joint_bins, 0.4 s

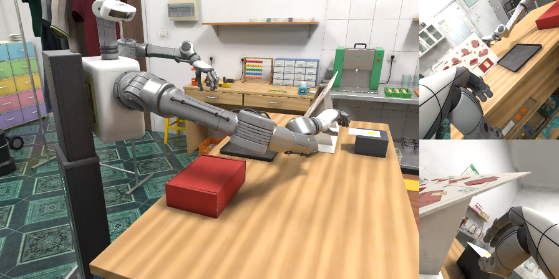R joints 41 74 -60 84 -50 -29 138, 783 -463 953, 78 -4 -62, 62 -3 78, 27, tips 15 29 134, 24 73 135, 6 73 135, -11 73 132. L joints 77 79 -76 101 -50 45 133, 582 188 1028, 6 -16 -98, -33 93 -17, 59, tips 13 -13 134, 25 -88 135, 6 -88 135, -11 -89 131. Torso joints 653. Base. Camera -279 -1213 1366, 49 79 -35, 85 -53 -1

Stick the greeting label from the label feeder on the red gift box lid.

130 123 129 119 123 132 132 68 128 128 128 128 128 128 128 128 128 128 128 128 128 128 128 128 128 128 128 144 128 128 128 128 128 128 128 128 128 128 128 128 128 128 128 128
